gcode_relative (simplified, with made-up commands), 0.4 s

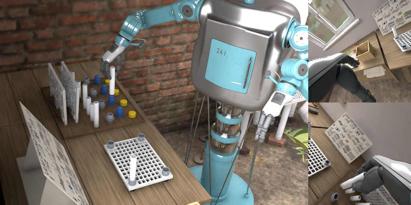R 399 -400 275, -3 -1 -100, 95 -30 -2, 14, tips 15 28 124, 21 58 126, 4 56 126. L 387 272 310, 0 0 -100, -100 0 0, 96, tips 15 12 123, 21 -106 124, 4 -106 125. Base. Camera 1481 523 1037, -71 -46 -53, -58 81 7

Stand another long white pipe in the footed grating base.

T1 G91 G1 X34.0 Y103.5 Z-14.4 A0.0 B0.6 C14.3 S0.0
